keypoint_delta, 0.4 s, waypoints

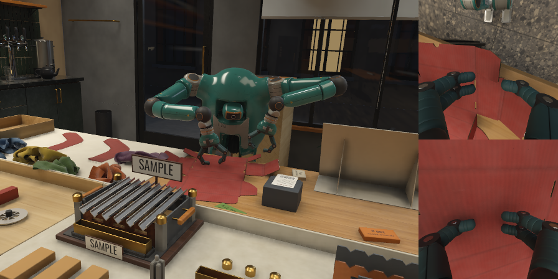R 45 520 1474, 25 97 -3, 96 -25 -14, 40, tips 0 -29 129, 12 28 130, -12 28 130. L 251 467 1545, -28 96 4, 95 28 -14, 40, tips 0 29 129, 12 -28 131, -12 -28 131. Base. Camera 530, 1 26 96, 100 -4 0

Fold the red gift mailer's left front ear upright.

R496508500501501501509496500t500497502i500500500m500500500 L487544513504501502496498503t500500500i500500500m500500500 B500500500
